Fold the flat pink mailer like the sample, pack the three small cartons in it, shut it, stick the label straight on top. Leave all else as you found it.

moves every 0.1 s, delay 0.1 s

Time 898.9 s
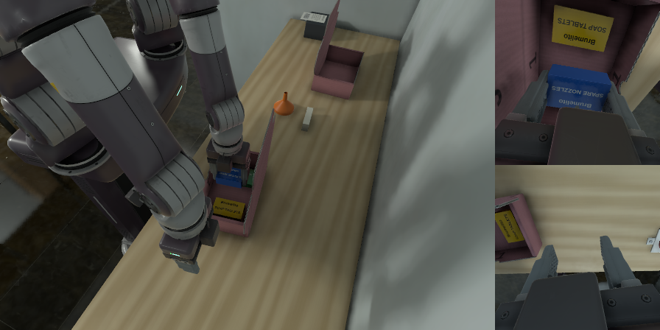C553 R474631296500600500476500403059e444515320 L487658357500600500403500523069e469539385

L500500502
hold
hold
hold
L500515503500501500500
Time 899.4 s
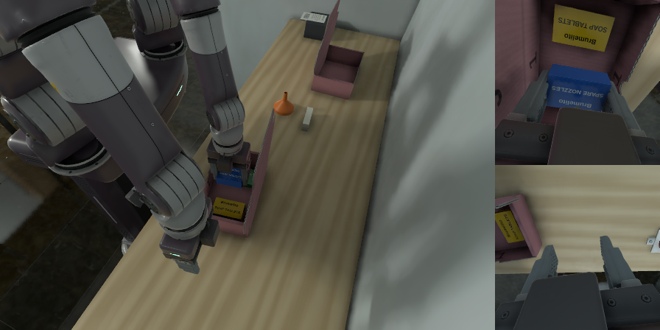C553 R475631296500600500476500403059e444515320 L488658357500600500403500523069e469539385

L500531505
L500536504
L500534501
L499528501
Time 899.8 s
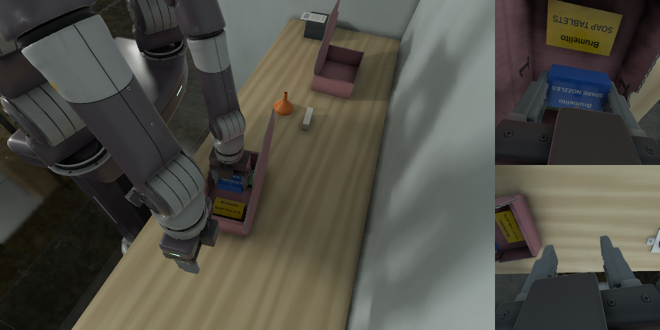C553 R475631296500600500476500403059e444515320 L488670358500600501403500524069e473550380

L499521501
L499513501
L499507501
L500503501
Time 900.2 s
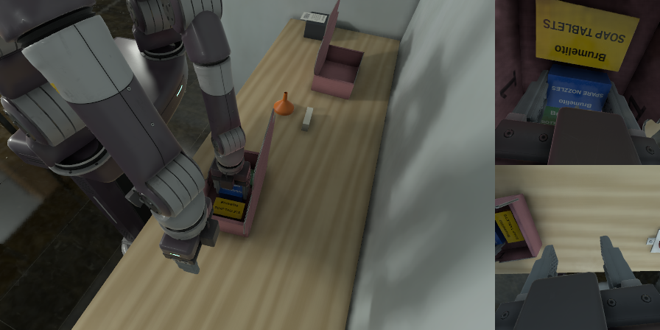C553 R474631296500600500476500403059e444515320 L488679358500600500403500524069e474556378

L500501501500500500510
hold
hold
hold
